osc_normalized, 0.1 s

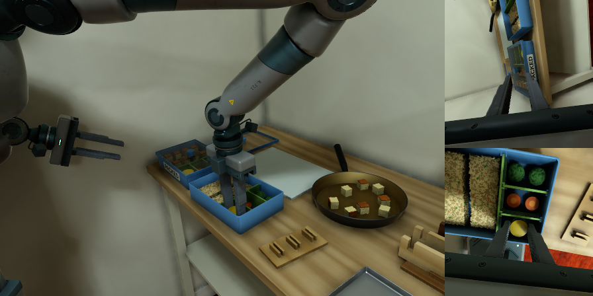R 224 -476 42, 1 -1 -100, -75 -66 0, 38. L 375 -138 157, 42 -79 -44, -25 37 -89, 30. Base. Camera -441 -532 512, 91 10 -41, 7 -99 -9

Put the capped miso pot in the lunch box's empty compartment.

[0.000, 0.000, 0.000, 0.000, 0.000, 0.000, 0.18, 0.000, 0.000, 0.000, 0.000, 0.000, 0.000, 0.53, 0.000, 0.000, 0.000]
